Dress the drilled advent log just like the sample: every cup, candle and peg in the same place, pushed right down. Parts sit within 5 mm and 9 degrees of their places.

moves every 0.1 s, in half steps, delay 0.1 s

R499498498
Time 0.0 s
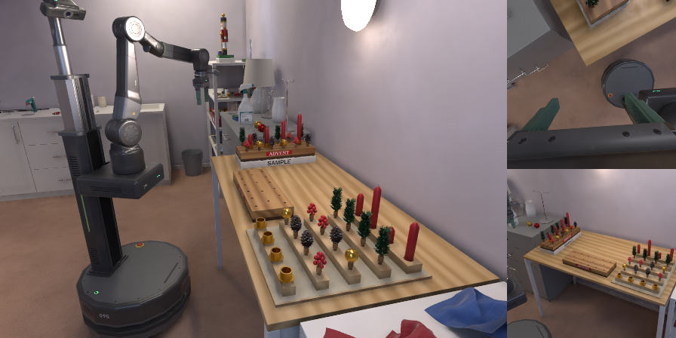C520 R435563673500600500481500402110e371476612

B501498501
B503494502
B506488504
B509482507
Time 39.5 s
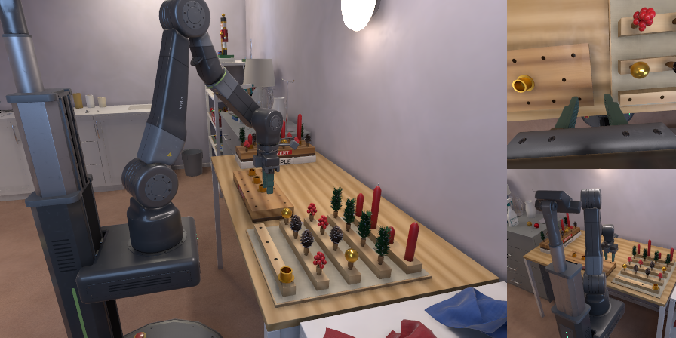C520 R513610486500600501522501402042e458478465

R509500393
R509500393
R509500393
R509500393
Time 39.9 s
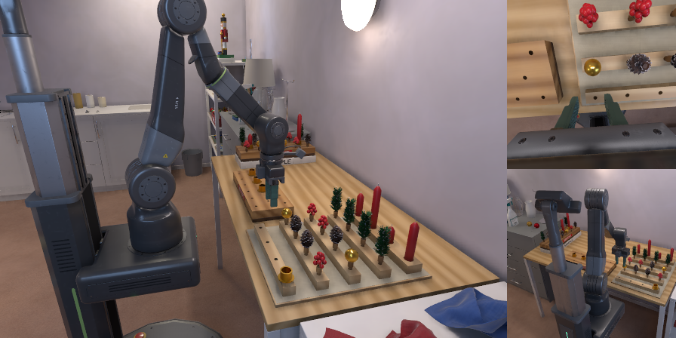C520 R514610463500600501522501402042e459477456

R509500393
R509500393
R509500393
R511500394
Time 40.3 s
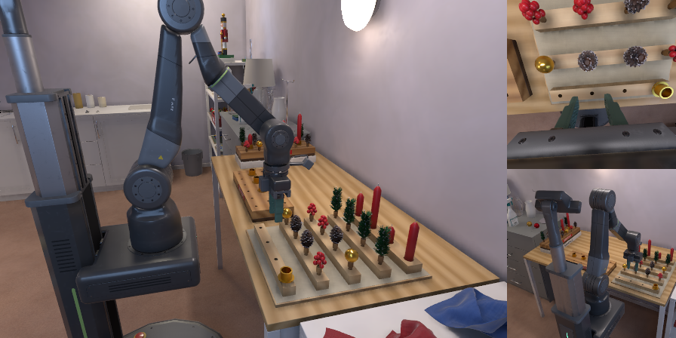C520 R516610440500600501522501402042e461477449

R511500394
R508502394
R509510402
R507520414
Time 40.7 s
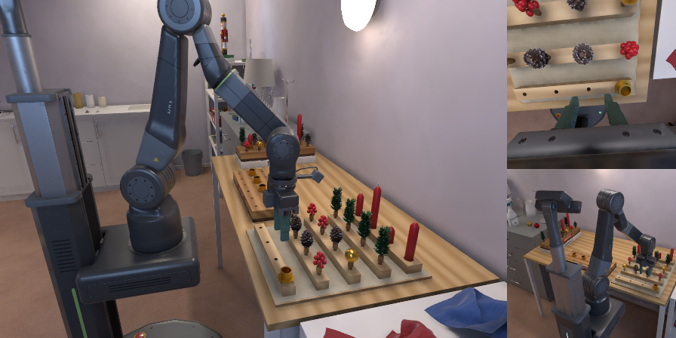C520 R518610418500600501522501402042e466479440

R506532434
R505538455
R504534475
R501526489
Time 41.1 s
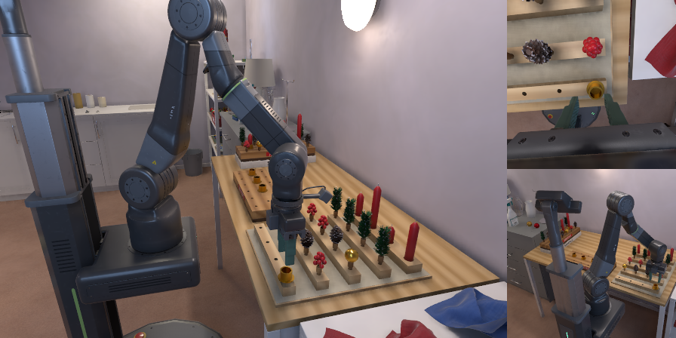C520 R519617405500600501522501402042e475483434

R499514497
hold
hold
hold
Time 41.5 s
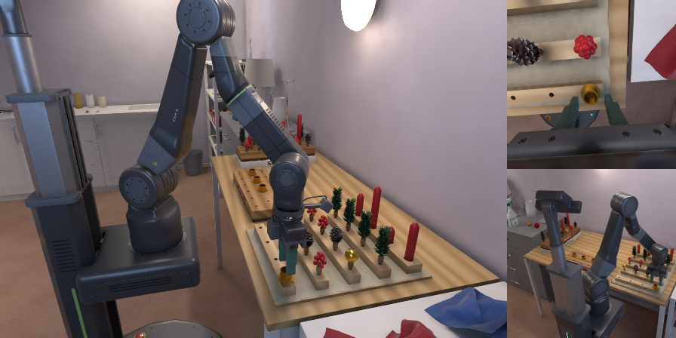C520 R519620404500600500522500402042e477484433

hold
R498498504
hold
hold
R499500502
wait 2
R499508502500500500497
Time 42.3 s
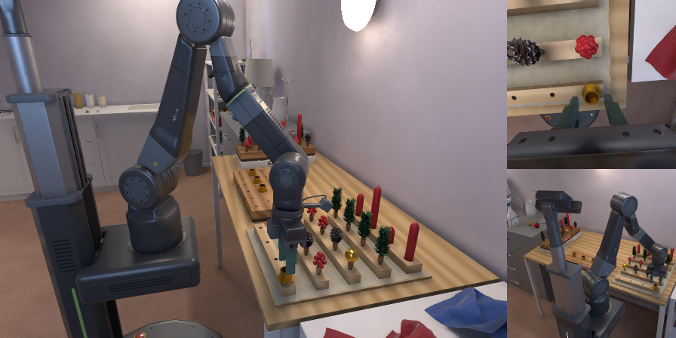C520 R519620405500600500522500402042e477484433

R499518502
R499526502
R498526499
R498520499
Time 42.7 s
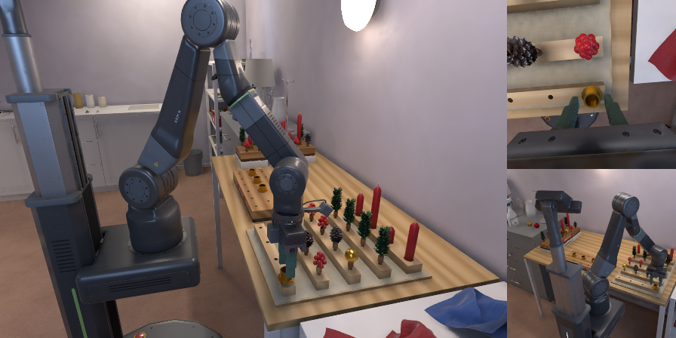C520 R519624405500600500522500402040e481486432

R497514501500500500497
R499506502
R499502502500500500497
hold
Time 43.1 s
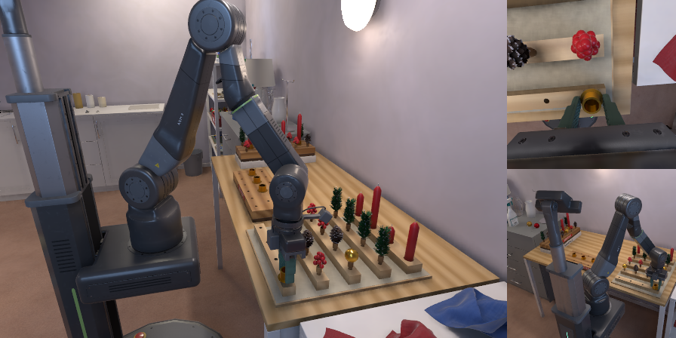C520 R519627405500600500522500402033e483488432

R497498501500500500497
hold
R499498502500500500497
R499498502
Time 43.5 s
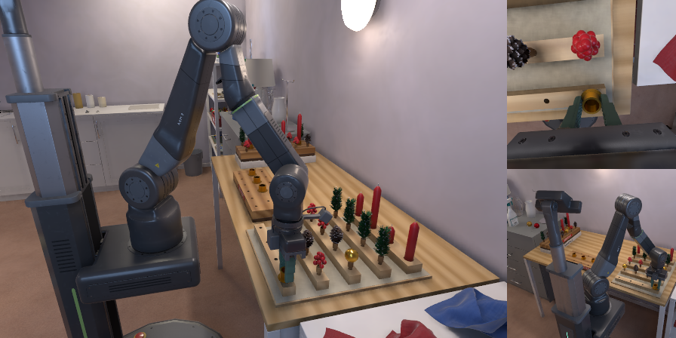C520 R519627405500600500522500402029e483487432

R499486502
R498470499
R498450499
R498436504
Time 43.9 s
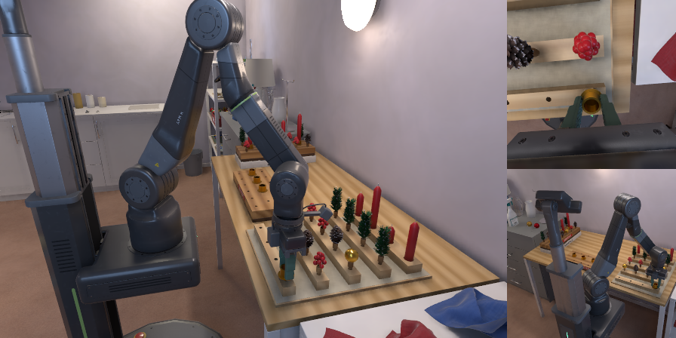C520 R519623405500600500522500402029e478485433

R497430523
R496434547
R495450578
R494470597
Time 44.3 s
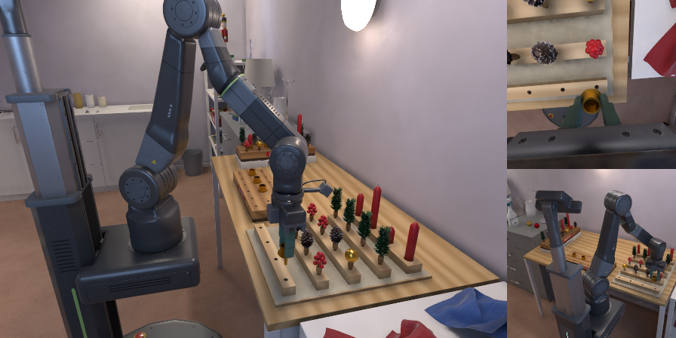C520 R519609411500600500522500402029e465479440

R495486609
R494494611
R493496613
R493496613
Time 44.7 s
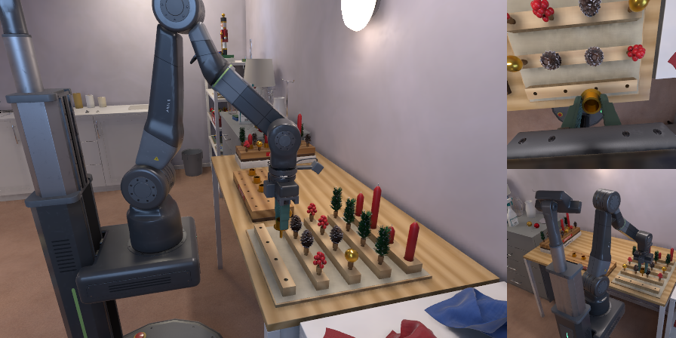C520 R518606434500600500522500402029e459477449

R495498614
R495500612
R495502612
R495500614
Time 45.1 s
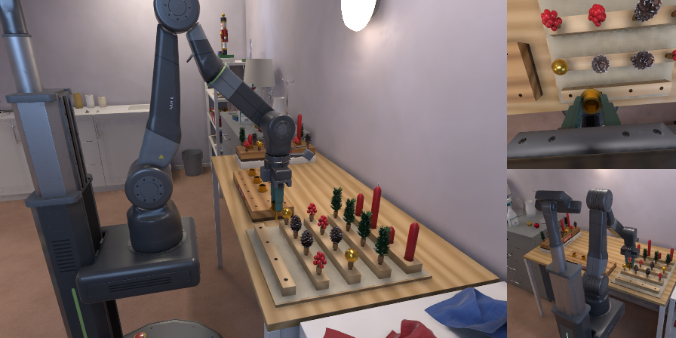C520 R516606458500600499522500402029e457477456

R495500614
R494502611
R494502611
R495502612
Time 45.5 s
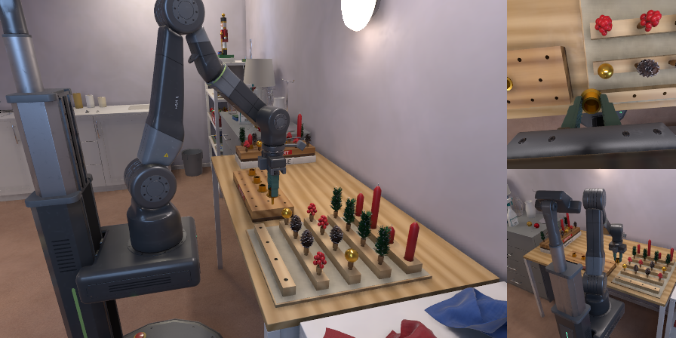C520 R515606482500600500522500402029e457478465

R495510605
R496520592
R498530571
R499538551
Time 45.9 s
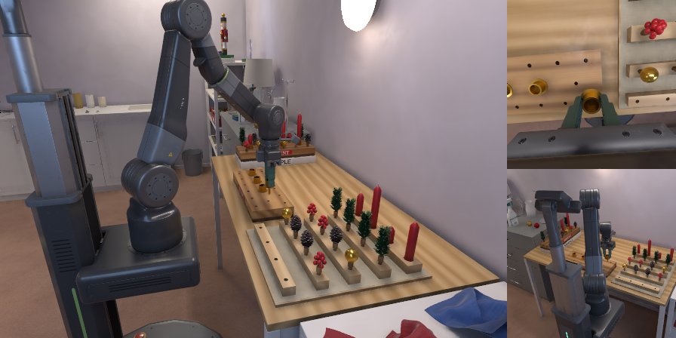C520 R514608503500600500522500402029e461481475

R497536528
R498528513
R499516502
hold
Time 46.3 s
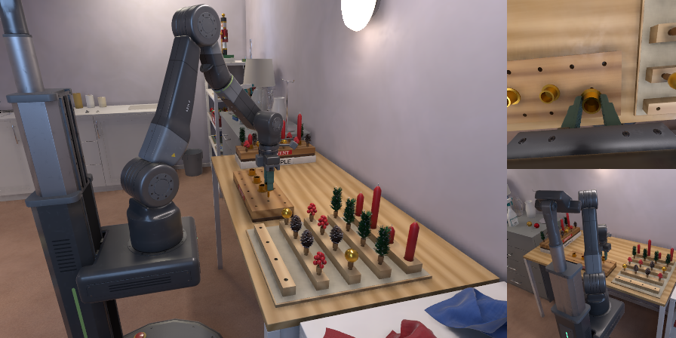C520 R514616509500600500522500402029e464484481

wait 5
R499498497
hold
hold
hold
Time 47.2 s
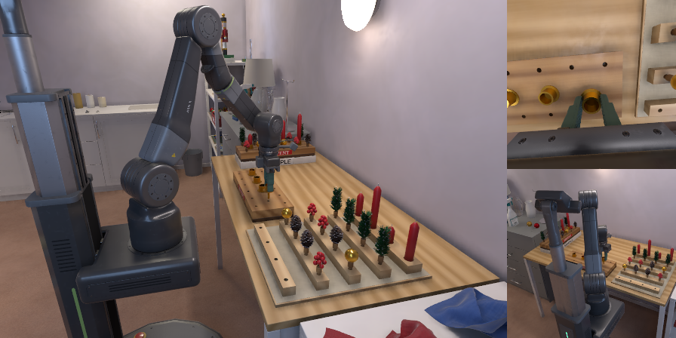C520 R514616508500600500522500402029e464484480

R499506497
R499512497
R499518497
R498522499
R498528499
